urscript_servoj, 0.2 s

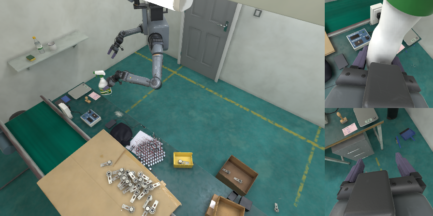R joints 2 50 -16 114 -42 -33 63, 511 -264 256, 64 30 -71, 43 -90 1, 92. L joints 8 53 -24 115 -20 -48 70, 565 313 299, 80 -1 -59, -2 -100 -1, 60. Torso joints 554. Base. Camera 262 1654 1502, -12 -63 -77, -98 19 0
servoj([0.0435, 0.8760, -0.2742, 1.9980, -0.7302, -0.5806, 1.0922]) # right
rq_move(6) # right
servoj([0.1349, 0.9247, -0.4172, 2.0049, -0.3419, -0.8356, 1.2156]) # left
rq_move(93) # left
set_torso([0.554])
set_base([0.000, 0.000, 0.0000])

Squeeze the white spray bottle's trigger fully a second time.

servoj([0.0490, 0.8749, -0.2749, 1.9933, -0.7326, -0.5792, 1.0913]) # right
servoj([0.1391, 0.9225, -0.4171, 2.0055, -0.3416, -0.8378, 1.2144]) # left
rq_move(120) # left
set_base([0.029, -0.009, -0.0564])
